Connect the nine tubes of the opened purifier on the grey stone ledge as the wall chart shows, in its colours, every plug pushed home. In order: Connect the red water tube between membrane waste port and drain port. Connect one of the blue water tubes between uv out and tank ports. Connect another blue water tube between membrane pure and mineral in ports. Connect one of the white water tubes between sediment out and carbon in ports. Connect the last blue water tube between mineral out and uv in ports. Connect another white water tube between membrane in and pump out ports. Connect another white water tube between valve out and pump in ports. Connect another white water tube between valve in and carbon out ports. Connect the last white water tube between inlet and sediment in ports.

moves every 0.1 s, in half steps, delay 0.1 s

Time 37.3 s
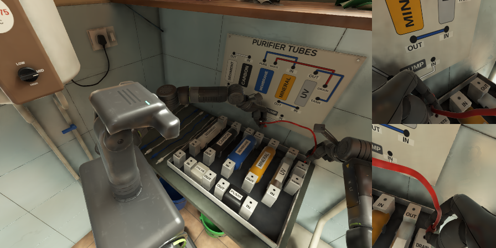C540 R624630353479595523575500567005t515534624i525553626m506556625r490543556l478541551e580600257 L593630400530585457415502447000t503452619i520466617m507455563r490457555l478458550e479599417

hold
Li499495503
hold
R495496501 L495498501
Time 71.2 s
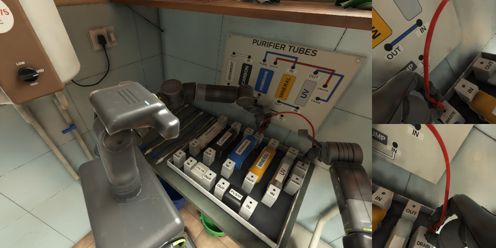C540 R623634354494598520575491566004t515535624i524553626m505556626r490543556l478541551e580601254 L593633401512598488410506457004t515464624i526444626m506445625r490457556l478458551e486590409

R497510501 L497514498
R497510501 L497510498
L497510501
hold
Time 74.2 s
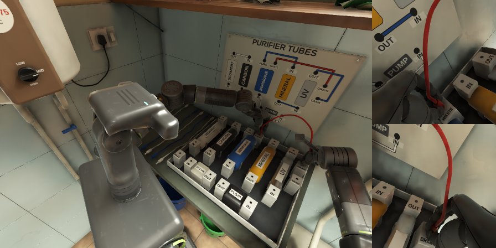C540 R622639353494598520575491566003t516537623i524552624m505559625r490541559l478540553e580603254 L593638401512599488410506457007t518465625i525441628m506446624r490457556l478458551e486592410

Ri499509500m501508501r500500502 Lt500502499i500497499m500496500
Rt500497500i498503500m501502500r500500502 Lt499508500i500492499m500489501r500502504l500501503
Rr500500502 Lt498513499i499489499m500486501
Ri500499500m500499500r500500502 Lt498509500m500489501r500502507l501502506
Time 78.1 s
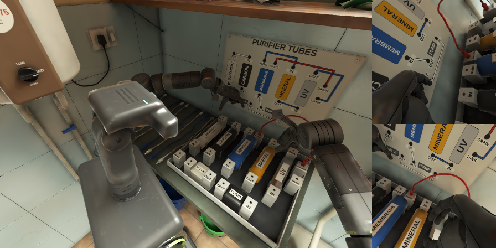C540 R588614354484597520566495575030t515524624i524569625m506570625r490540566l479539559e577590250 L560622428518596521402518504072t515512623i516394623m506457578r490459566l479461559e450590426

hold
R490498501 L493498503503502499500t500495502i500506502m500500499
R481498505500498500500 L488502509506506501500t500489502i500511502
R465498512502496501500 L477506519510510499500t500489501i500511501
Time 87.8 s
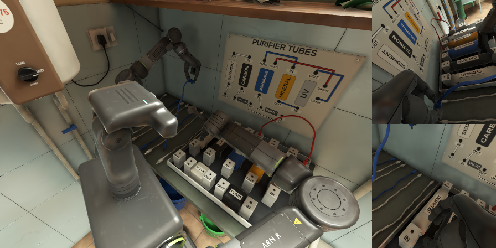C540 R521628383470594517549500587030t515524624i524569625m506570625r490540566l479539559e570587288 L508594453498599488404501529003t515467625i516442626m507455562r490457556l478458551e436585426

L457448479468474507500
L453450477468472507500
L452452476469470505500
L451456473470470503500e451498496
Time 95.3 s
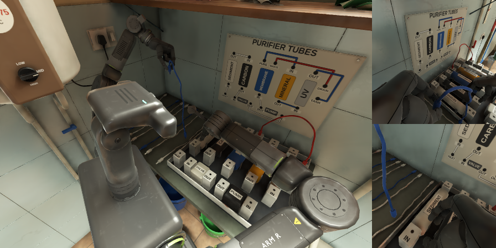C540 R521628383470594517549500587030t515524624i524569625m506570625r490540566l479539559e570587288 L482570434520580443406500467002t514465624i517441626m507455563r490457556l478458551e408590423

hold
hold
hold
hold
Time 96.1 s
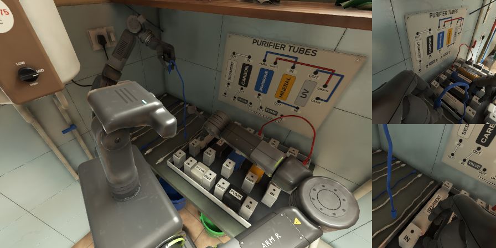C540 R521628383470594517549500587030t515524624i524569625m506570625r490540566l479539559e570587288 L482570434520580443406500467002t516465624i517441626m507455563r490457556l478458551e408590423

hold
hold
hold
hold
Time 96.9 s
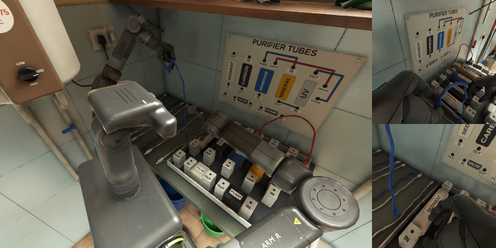C540 R521628383470594517549500587030t515524624i524569625m506570625r490540566l479539559e570587288 L482570434520580443406500467002t516465624i517441626m507455563r490457556l478458551e408590423

hold
hold
hold
hold
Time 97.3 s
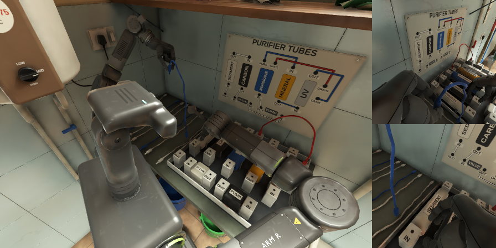C540 R521628383470594517549500587030t515524624i524569625m506570625r490540566l479539559e570587288 L482570434520580443406500467002t516465624i517441626m507455563r490457556l478458551e408590423

hold
hold
hold
hold
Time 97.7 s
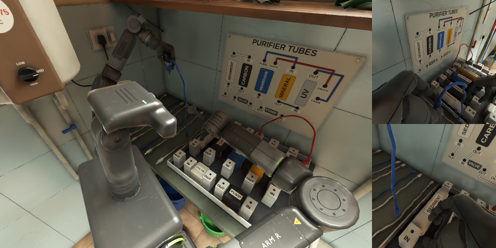C540 R521628383470594517549500587030t515524624i524569625m506570625r490540566l479539559e570587288 L482570434520580443406500467002t517465624i517441626m507455563r490457556l478458551e408590423

hold
hold
hold
hold
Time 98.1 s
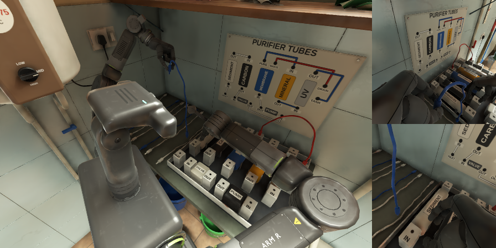C540 R521628383470594517549500587030t515524624i524569625m506570625r490540566l479539559e570587288 L482570434520580443406500467002t517465624i517441626m507455563r490457556l478458551e408590423

hold
hold
hold
hold
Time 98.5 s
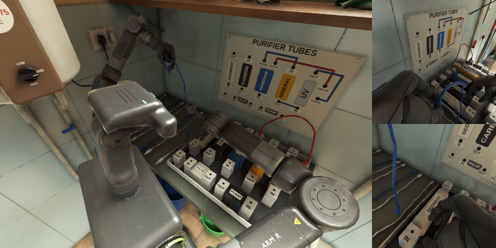C540 R521628383470594517549500587030t515524624i524569625m506570625r490540566l479539559e570587288 L482570434520580443406500467002t517465624i517441626m507455563r490457556l478458551e408590423

hold
hold
hold
hold
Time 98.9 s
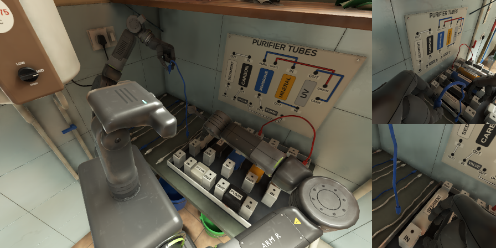C540 R521628383470594517549500587030t515524624i524569625m506570625r490540566l479539559e570587288 L482570434520580443406500467002t517465624i517441626m507455563r490457556l478458551e408590423

hold
hold
hold
hold
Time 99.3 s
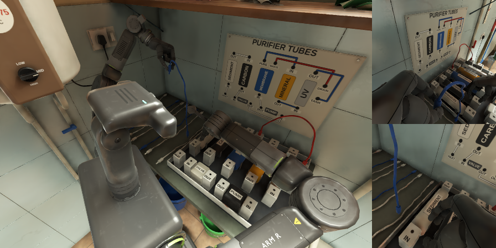C540 R521628383470594517549500587030t515524624i524569625m506570625r490540566l479539559e570587288 L482570434520580443406500467002t517465624i517441626m507455563r490457556l478458551e408590423

hold
hold
hold
hold
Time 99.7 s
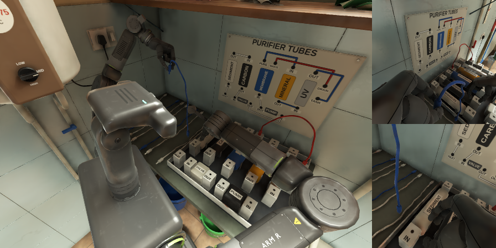C540 R521628383470594517549500587030t515524624i524569625m506570625r490540566l479539559e570587288 L482570434520580443406500467002t517465624i517441626m507455563r490457556l478458551e408590423

hold
hold
hold
hold
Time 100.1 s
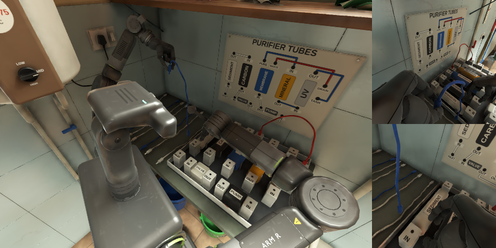C540 R521628383470594517549500587030t515524624i524569625m506570625r490540566l479539559e570587288 L482570434520580443406500467002t517465624i517441626m507455563r490457556l478458551e408590423

Lt501487496i501517494
hold
hold
hold
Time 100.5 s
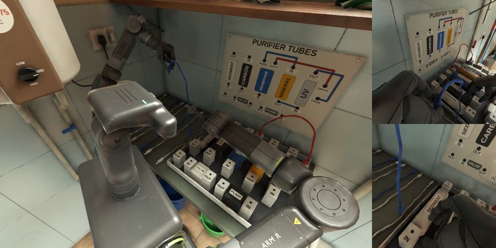C540 R521628383470594517549500587030t515524624i524569625m506570625r490540566l479539559e570587288 L482570434520580443406500467002t517465624i516441626m507455563r490457556l478458551e408590423

hold
hold
hold
hold
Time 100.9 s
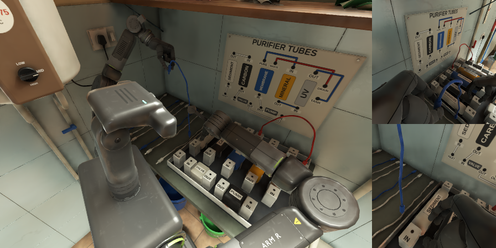C540 R521628383470594517549500587030t515524624i524569625m506570625r490540566l479539559e570587288 L482570434520580443406500467002t517466624i516442626m507455563r490457556l478458551e408590423

hold
hold
Lt499486495i503515494
hold
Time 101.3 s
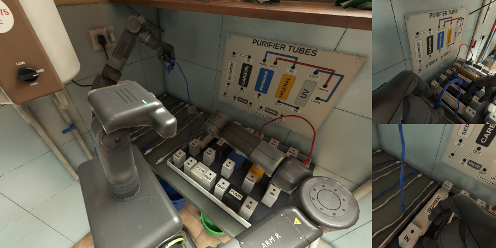C540 R521628383470594517549500587030t515524624i524569625m506570625r490540566l479539559e570587288 L482570434520580443406500467002t517466624i516442626m507455563r490457556l478458551e408590423

hold
hold
hold
hold
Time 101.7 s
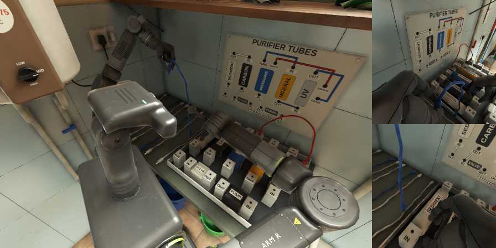C540 R521628383470594517549500587030t515524624i524569625m506570625r490540566l479539559e570587288 L482570434520580443406500467003t517466624i516442626m507455563r490457556l478458551e408590423

hold
hold
hold
hold
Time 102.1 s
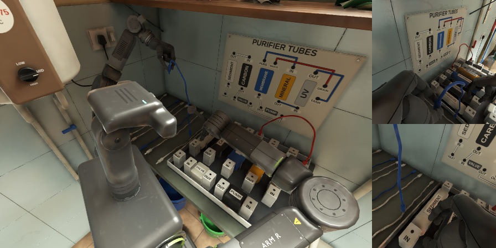C540 R521628383470594517549500587030t515524624i524569625m506570625r490540566l479539559e570587288 L482570434520580443406500467003t516466624i516442626m507455563r490457556l478458551e408590423

hold
hold
hold
hold
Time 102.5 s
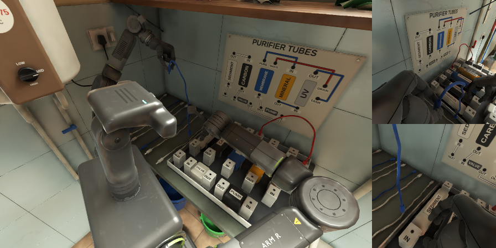C540 R521628383470594517549500587030t515524624i524569625m506570625r490540566l479539559e570587288 L482570434520580443406500467003t516466624i516442626m507455563r490457556l478458551e408590423

hold
hold
hold
hold
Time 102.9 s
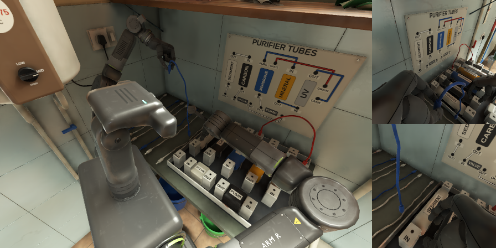C540 R521628383470594517549500587030t515524624i524569625m506570625r490540566l479539559e570587288 L482570434520580443406500467003t516466624i516442626m507455563r490457556l478458551e408590423

hold
hold
hold
hold
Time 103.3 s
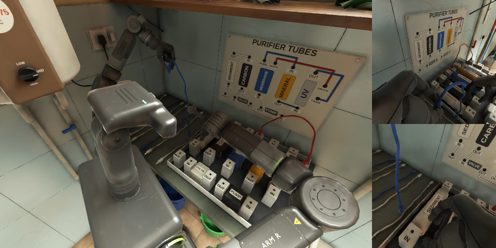C540 R521628383470594517549500587030t515524624i524569625m506570625r490540566l479539559e570587288 L482570434520580443406500467003t516466624i516442626m507455563r490457556l478458551e408590423

hold
hold
hold
hold
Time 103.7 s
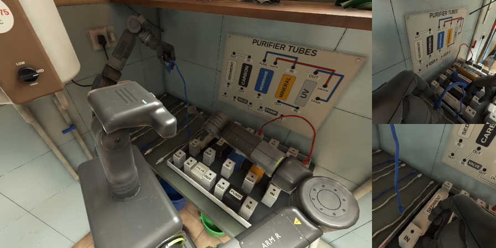C540 R521628383470594517549500587030t515524624i524569625m506570625r490540566l479539559e570587288 L482570434520580443406500467003t516466624i516442626m507455563r490457556l478458551e408590423

hold
R495506509
R490516524
R481536544502502501500 L499498497
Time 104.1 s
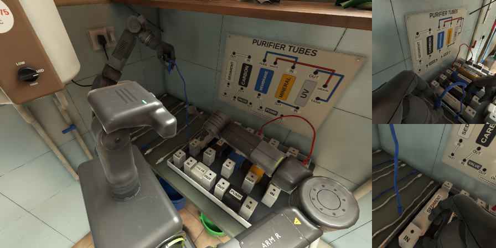C540 R521629384470594517549500587030t515524624i524569625m506570625r490540566l479539559e569587290 L482570434520580443406500467003t516466624i516442626m507455563r490457556l478458551e408590423

R474552559504502500500
R466562564503502502500
R463560562504502500500
R465548547504502500500
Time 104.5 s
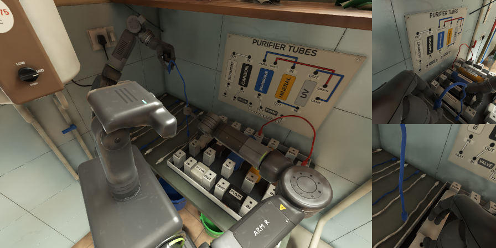C540 R516637394469593519550499587030t515524624i524569625m506570625r490540566l479539559e566592298 L482571434520580443406500467003t516466624i516442626m507455563r490457556l478458551e408590423

R472532532504502500500
R484518516
hold
hold
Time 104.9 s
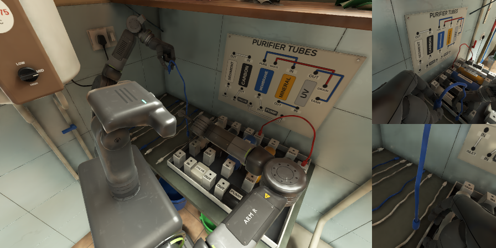C540 R511645402469593520551498586030t515524624i524569625m506570625r490540566l479539559e562596306 L482571434520580443406500467003t516466624i516442626m507455563r490457556l478458551e409590423

hold
hold
hold
Lt501485495i502514495
hold
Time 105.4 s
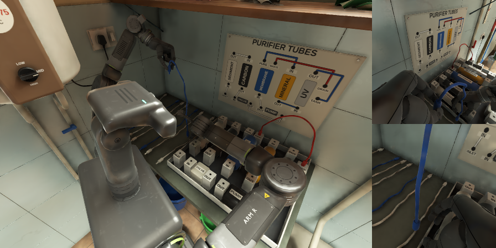C540 R511645402469593521551498586030t515524624i524569625m506570625r490540566l479539559e562596306 L482570434520580443406500467003t516466624i516442626m507455563r490457556l478458551e408590423

hold
hold
hold
hold
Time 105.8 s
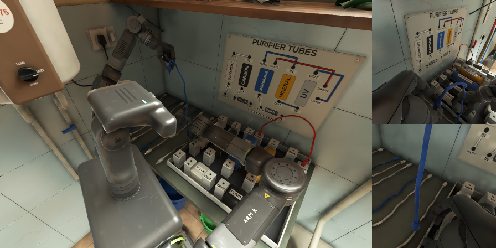C540 R511645402469593521551498586030t515524624i524569625m506570625r490540566l479539559e562596306 L482570434520580443406500467003t516466624i516442626m507455563r490457556l478458551e408590423

hold
hold
R493498500
R485496502499500497500
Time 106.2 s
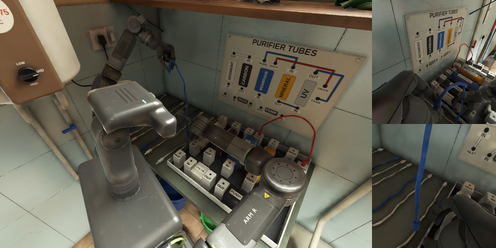C540 R511645402469593521551498586030t515524624i524569625m506570625r490540566l479539559e562596306 L482570434520580443406500467003t516466624i516442626m507455563r490457556l478458551e408590423

R472494509499500495500
R465492512498500492500
R465494512497500493500
R475496506499500495500
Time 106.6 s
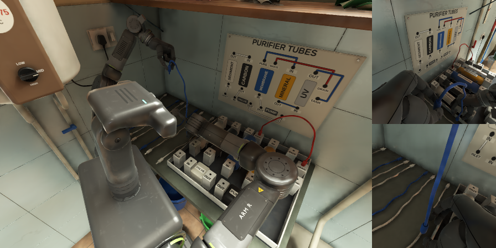C540 R506644404472594520551497586030t515524624i524569625m506570625r490540566l479539559e558595310 L482570434520580443406500467003t516466624i516442626m507455563r490457556l478458551e408590423

R487496502
hold
hold
hold
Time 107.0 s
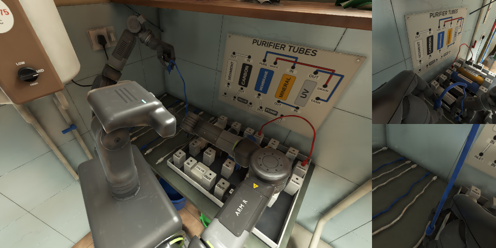C540 R503644405474595519550496586030t515524624i524569625m506570625r490540566l479539559e555594313 L482570434520580443406500467003t516466624i516442626m507455563r490457556l478458551e409590423

hold
hold
hold
hold
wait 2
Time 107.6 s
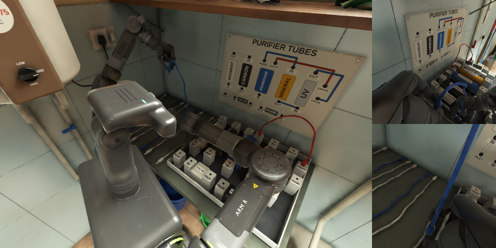C540 R503644405474595519550496586030t515524624i524569625m506570625r490540566l479539559e555594313 L482570434520580443406500467003t516466624i516442626m507455563r490457556l478458551e409590423

R499498497
R498500499498500499500t500501501i500497500m500497500
Rt500503501i500495500m500495500
R499498497t500504500i500495500m500495500
Rt500506500i500494500m500495500
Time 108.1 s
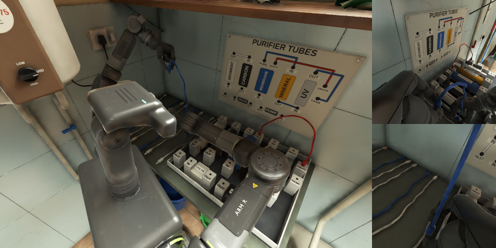C540 R503644405474595518550497586027t515525625i524567626m506567625r490540566l479539559e555594313 L482570434520580443406500467003t516466624i516442626m507455563r490457556l478458551e409590423

Rt500506500i500495500m500495500
Ri500494500m500495500
Rt500505500i500494500m500495500
Rt499505500i500494500m500495500
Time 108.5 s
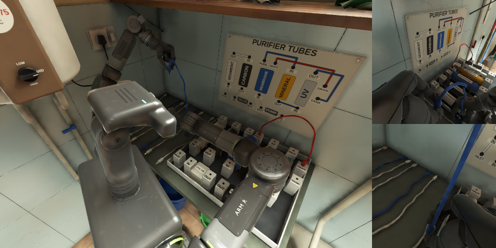C540 R503644405474595518550497586014t516531625i524560626m506561625r490540566l479539559e555594313 L482570434520580443406500467003t516466624i516442626m507455563r490457556l478458551e409590423

Rt499506500i500494500m500495500
Rt500500499i499499499m500494499
R499498497t501507498i499496499m500498499
Rt502514495i498493497m500496497r500500498l500500498
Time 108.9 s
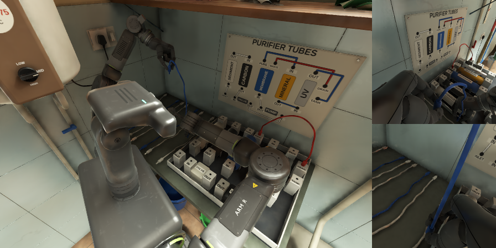C540 R503644405474595518550497586008t514533625i525556626m506556626r490540566l479539559e555594313 L482570434520580443406500467003t516466624i516442626m507455563r490457556l478458551e409590423

Rt502520494i498491497m499495497r500500497
Rt502516495i498492497l501500497
Rr500500497
Ri498491497m500494497r500500497l501501498
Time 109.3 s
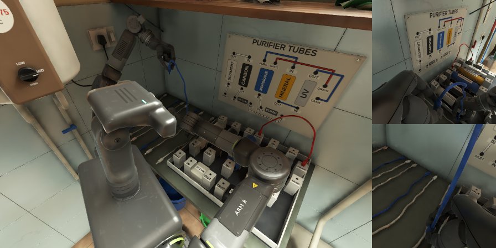C540 R503644405474595518550497586006t515535624i524556626m506557625r490540563l479539557e555594313 L482570434520580443406500467003t516466624i516442626m507455563r490457556l478458551e409590423

Rl500500498
Rr500500497l500500498
Rt502515495l500500498
Rt502516495i497490496m500493497r499500497l500501498
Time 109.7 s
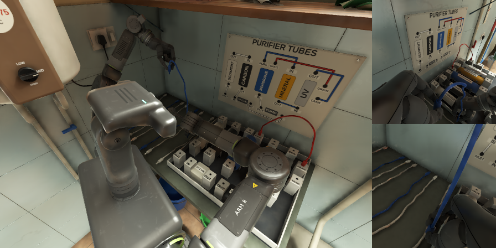C540 R503644405474595518550497586006t515535624i524556626m506556625r491540560l479539555e555594313 L482570434520580443406500467003t516466624i516442626m507455563r490457556l478458551e409590423

Rr499501498l500501498
hold
Rt502517494r500501499l500501499
Rm499493496r500501499l500501499
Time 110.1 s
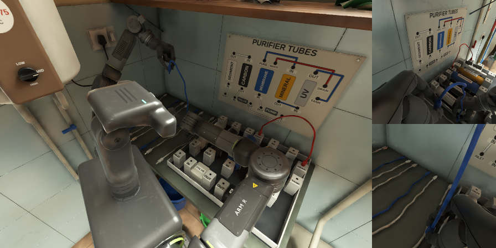C540 R503644405474595518550497586006t515535625i524556626m506556625r490541558l479540552e555594313 L482570434520580443406500467003t516466624i516442626m507455563r490457556l478458551e409590423

hold
hold
Rt503518494i498489496r500501499
Rm500492496
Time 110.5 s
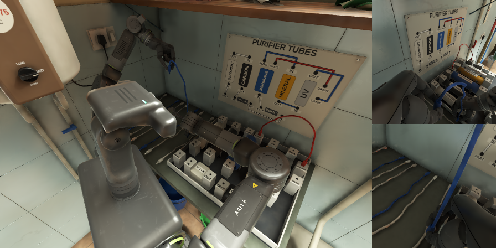C540 R503644405474595518550497586006t514535624i524556626m505556625r490542557l478541551e555594313 L482570434520580443406500467003t516466624i516442626m507455563r490457556l478458551e409590423

Rr500501499
Rt503519493
hold
R500492496 L504498493
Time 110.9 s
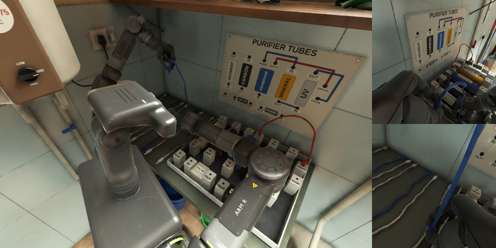C540 R503644405474595518550497586006t514535624i524556626m506556625r490543556l478541551e555594313 L482570434520580443406500467003t516466624i516442626m507455563r490457556l478458551e409590423

R503480495 L518500490500498500500
R508460491500502500500 L536502482502494501500
R514436488500504500500 L563504472502490501500
R523414481500506500500 L586504461503486499500e518484501
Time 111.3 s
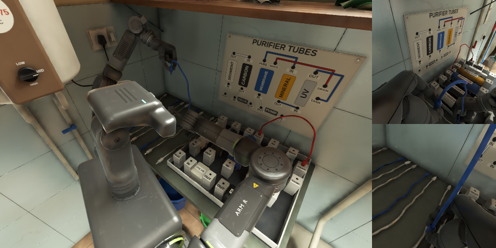C540 R504641404474595518551497586006t514535624i524556626m506556625r490543556l478541551e555592312 L485571433520580444406500466003t516466624i516442626m507455563r490457556l478458551e409589423

R532402475501506498500 L606508451503484499500
R543402467500506500500i497488495 L612508448503484499500t502483494
R556406461498506499500 L616512446503484499500t502480493i502518494
R568416457498508499500 L613512447503482499500t502477491i503521492
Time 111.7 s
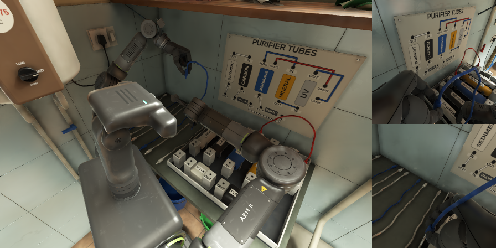C540 R511622399475595520555497584006t514535624i524556626m506556625r490543556l478541551e558582304 L507573424526581447410500456002t516466624i516442626m507455563r490457556l478458551e417585424

R577426453498508499500 L613514447504482498500t502475489i504525489e548468498
R583436447500506500500 L613514444504482498500t503473488i506528487
R590446442498506499500 L613516444504482498500t503471486i506531485
R591456441498506499500 L613518444503482499500
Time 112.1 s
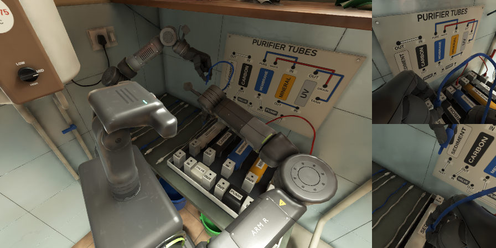C540 R524610392477595520558497581006t514535624i524556626m506556625r490543556l478541551e563578295 L526576416531582452415501448001t516464623i517441626m507455563r490457556l478458551e424580423

R596462441498508499500 L614522445503482499500e576462485
R596468441501508498500 L612522446503482499500e579458477
R597474439501508498500 L610524445504482498500
R598482437498506499500 L608526444505482499500
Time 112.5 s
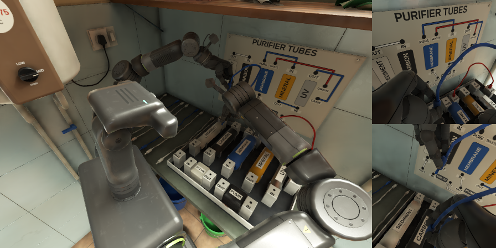C540 R542603381478595521562497579006t514535624i524556626m506556625r490543556l478541551e569578281 L548580406536583457421502438001t516464623i516441626m507455563r490457556l478458551e439573420

R599488436498506499500 L610530445504482500500
R601492437498506499500 L609532446503482499500e597472455
R601498437498508499500 L609536446503482499500e598478449
R599502436498508499500 L605540446504482498500e598484445
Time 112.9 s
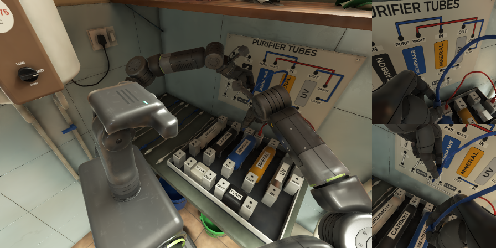C540 R564601368480596521565497576006t514535624i524556626m506556625r490543556l478541551e575583265 L572587396541584464430503429001t516464623i516441626m507455563r490457556l478458551e461566411

R596510436500508500500 L604544448504482498500e603494441
R596516436501506498500 L601548448504482498500e602502435
R594524440499506497500 L598556449504482500500e602514431
R591532441499508497500 L594564452504482500500e600524427
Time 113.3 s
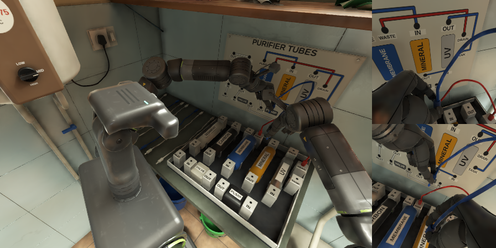C540 R580602358480596522569497573006t514535624i524556626m506556625r490543556l478541551e577587256 L590595387545584469437505422001t516464623i516441626m507455563r490457556l478458551e476565403

R589540441498508499500 L588572455504482498500e593534430
R582552444498508499500 L580580459504482498500e587542429
R573564448498508499500 L568590464504484498500e579554438
R560574454 L556596468503484499500e573574453
